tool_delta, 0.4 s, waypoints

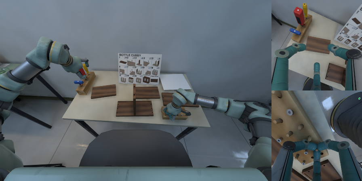R 255 641 308, 0 100 0, -88 0 -48, 2, tips 0 -9 132, 8 5 132, -8 5 132. L -336 347 472, -10 80 60, 65 -41 65, 64, tips 0 40 146, 35 -20 146, -35 -20 147. Base. Head 0 49. Camera 687, 0 76 66, 100 0 0

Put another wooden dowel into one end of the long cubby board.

R492502453500500500516t500520481i474485470m526485470 L500500500500500500501t500500500i500500500m500500500 B500500500
